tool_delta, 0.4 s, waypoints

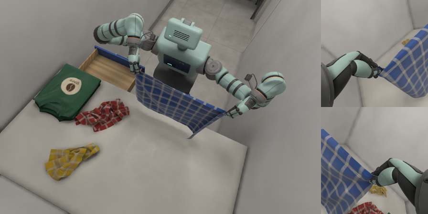R -41 666 506, 14 94 -30, -22 -26 -94, 0, tips 11 35 105, 18 39 104, 4 37 105. L 364 667 316, -35 93 -2, 57 23 78, 0, tips 18 -40 104, 18 -46 106, 4 -33 100. Base. Camera 1898, 9 89 45, 99 -10 0

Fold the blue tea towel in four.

R506500511500500500500t507537477i495476485m501489493 L490505506503505469500t500468478i497527486m500503498 B500500500
